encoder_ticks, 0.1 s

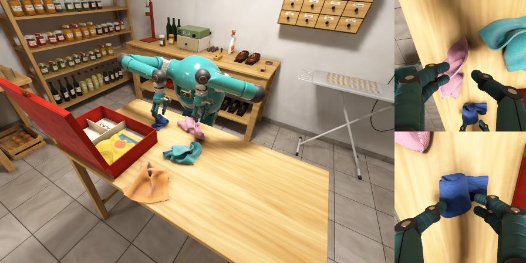R joints 135 45 -81 105 102 -86 88, 460 8 70, 10 0 -100, 99 1 10, 44, tips 0 -31 146, 12 30 146, -12 30 147. L joints 113 88 -53 114 -69 106 48, 443 273 139, -1 -1 -100, 99 -17 -1, 35, tips 0 27 145, 12 -25 147, -12 -26 147. Torso joints 329. Base. Camera 1174 658 714, -68 -37 -63, -51 86 5
3580,2561,1121,3243,3204,1068,3053,44,0,-31,146,12,30,146,-12,30,147,3336,3052,1444,3349,1264,3256,2596,35,0,27,145,12,-25,147,-12,-26,147,329,0,0,2048

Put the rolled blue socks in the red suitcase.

3588,2567,1118,3289,3180,1077,3096,44,0,-31,146,12,30,146,-12,30,147,3337,3052,1444,3349,1263,3256,2596,35,0,27,145,12,-25,147,-12,-26,147,329,0,0,2048
